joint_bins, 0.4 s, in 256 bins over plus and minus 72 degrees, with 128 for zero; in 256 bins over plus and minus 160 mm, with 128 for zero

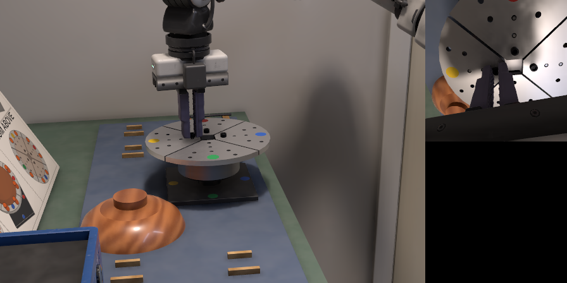R joints 59 109 -86 113 -71 85 127, 684 -2 111, 0 1 -100, -96 -29 -1, 9. Torso joints 571. Camera 589 959 446, 6 -94 -35, -100 -6 -3

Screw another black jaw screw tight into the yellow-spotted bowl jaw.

128 130 127 129 129 125 163 55 127
